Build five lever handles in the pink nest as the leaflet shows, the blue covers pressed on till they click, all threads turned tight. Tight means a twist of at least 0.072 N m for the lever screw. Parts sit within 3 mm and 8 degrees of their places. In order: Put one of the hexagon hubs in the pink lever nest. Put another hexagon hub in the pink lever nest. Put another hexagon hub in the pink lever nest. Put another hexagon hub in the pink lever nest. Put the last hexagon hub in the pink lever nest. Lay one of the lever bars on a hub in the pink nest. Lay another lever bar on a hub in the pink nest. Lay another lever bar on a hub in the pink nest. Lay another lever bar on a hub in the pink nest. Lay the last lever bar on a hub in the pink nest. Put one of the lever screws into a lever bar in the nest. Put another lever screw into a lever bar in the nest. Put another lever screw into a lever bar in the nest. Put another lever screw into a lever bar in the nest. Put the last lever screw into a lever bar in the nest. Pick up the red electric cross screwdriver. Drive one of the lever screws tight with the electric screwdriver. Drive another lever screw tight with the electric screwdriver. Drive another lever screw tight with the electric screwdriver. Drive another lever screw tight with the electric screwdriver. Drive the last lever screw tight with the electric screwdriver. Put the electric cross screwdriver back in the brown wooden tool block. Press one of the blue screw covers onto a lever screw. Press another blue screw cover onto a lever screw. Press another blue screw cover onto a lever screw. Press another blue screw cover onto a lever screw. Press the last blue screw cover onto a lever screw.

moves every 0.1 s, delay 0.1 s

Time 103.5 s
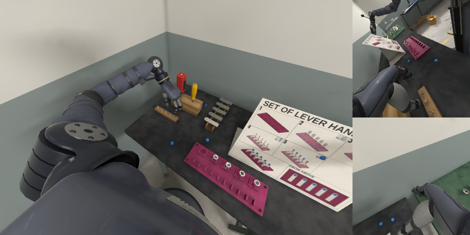C553 R708586257475573563597517519096t515488623i521606624m504606625r487607622l472604602e629575186 L492620357501600499421501561052t515487625i524419625m506420625r490460566l479461559e415585327 E535552

L473504556501480500500
L479503558501478500500
L487503558501477501500
L496502557501476501500
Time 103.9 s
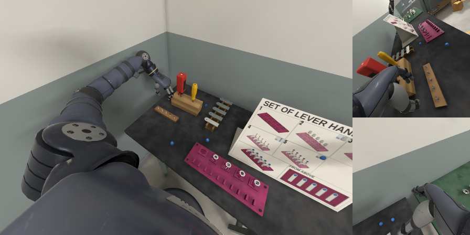C553 R708586256475573563597517519096t515488623i521606624m504606625r487607622l472604602e629575186 L481622381501600500406501534052t515487625i524419625m506420625r490460566l479461559e415582328 E535552

L508503550501477501500
L517506542500478501500
L524513530501479501500
L527519518501481501500
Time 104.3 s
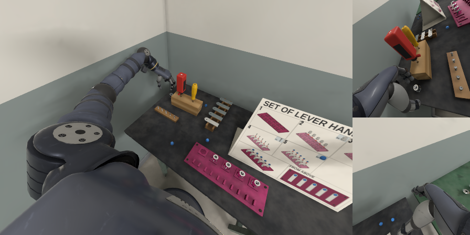C553 R708586256475573563597517519096t515488623i521606624m504606625r487607622l472604602e629575186 L484624402500600499400500500052t515487625i524419625m506420625r490460566l479461559e427582334 E535552

L520519507501487500500
L511515499501493500500
L504509497
hold
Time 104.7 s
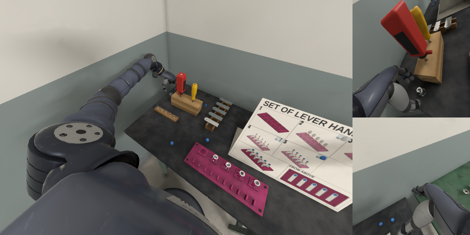C553 R708586256475573563597517519096t515488623i521606624m504606625r487607622l472604602e629575186 L490631404500600499401500483052t515487625i524419625m506420625r490460566l479461559e431586334 E535552

L501500499
hold
Lt500496500i500504500m500504500
L500503499t500495500i500505500m500505500
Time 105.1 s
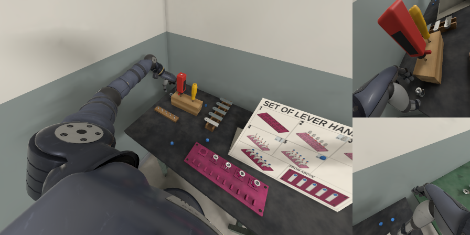C553 R708586256475573563597517519096t515488623i521606624m504606625r487607622l472604602e629575186 L491631404500600500401500484052t515487625i524419625m506420625r490460566l479461559e431586333 E535552

L500506499i500505500m500505500
L500510498t500496500i500505500m500505500
L499512498t500496500i500505500m500505500
L500513498t500496500i500505500m500505500
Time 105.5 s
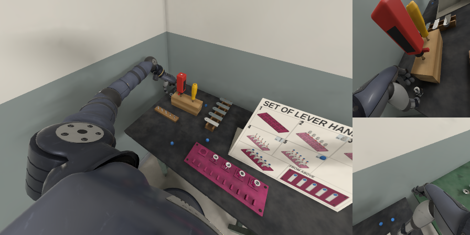C553 R708586256475573563597517519096t515488623i521606624m504606625r487607622l472604602e629575186 L490635403500600500401500484040t515482625i524426625m506426625r490460566l479461559e431587333 E535552

L500513499t500495500i500505500m500505500
L500511500t500495500i500505500m500505500
L500508500t500495500i500505500m500505500
L500504499t500495500i500505500m500505500
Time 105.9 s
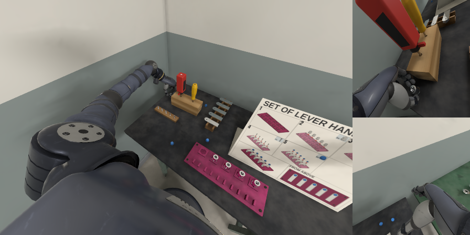C553 R708586256475573563597517519096t515488623i521606624m504606625r487607622l472604602e629575186 L490640403500600500401500483028t515476625i523432625m506433625r490460566l479461559e431589332 E535552

Lt500495500i500505500m500505500
Lt500494500i501505500m500505500
Lt500495500i501505500m500501500
Lt500499500i500505500
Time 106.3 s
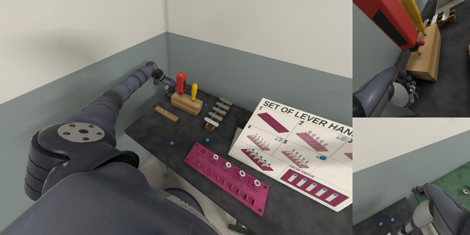C553 R708586256475573563597517519096t515488623i521606624m504606625r487607622l472604602e629575186 L491640403500600500401500484018t515471625i524438625m506438626r490460566l479461559e432590332 E535552

Lt500497499i500501500m500502499
Lt500491497i499503499m500506498r500500499
Lt501485496i499505498m500507498r500500497l500500497
Lt501488497
